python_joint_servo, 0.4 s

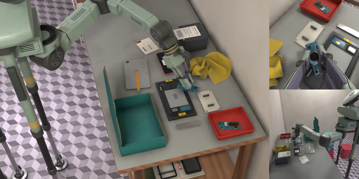R joints -42 100 84 107 86 58 -10, 776 -215 75, 33 -46 -82, -83 -55 -3, 17. Torso joints 618. Base. Camera 329 -1313 1303, 13 67 -73, 97 -24 -5
arm.servo_j([-0.734, 1.748, 1.469, 1.860, 1.500, 1.019, -0.175])
arm.gripper.move(0.017)
torso.move(0.618)
base.move(0.000, 0.000, 0.000)

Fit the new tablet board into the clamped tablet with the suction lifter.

arm.servo_j([-0.802, 1.856, 1.499, 2.050, 1.681, 1.024, -0.699])
arm.gripper.move(0.000)
